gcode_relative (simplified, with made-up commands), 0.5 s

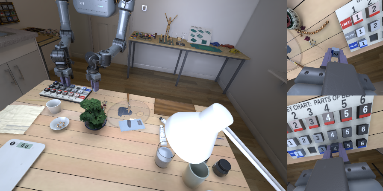R 435 -86 40, 0 0 -100, -4 -100 0, 24. L 469 140 71, 1 1 -100, -62 -78 -1, 24. Base. Camera 1199 481 616, -80 -1 -59, -11 99 13

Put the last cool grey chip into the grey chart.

T1 G91 G1 X0.2 Y0.1 Z-4.4 A-0.5 B0.0 C0.0 S0.2
T2 G91 G1 X0.0 Y0.0 Z0.0 A0.0 B0.0 C0.0 S0.0
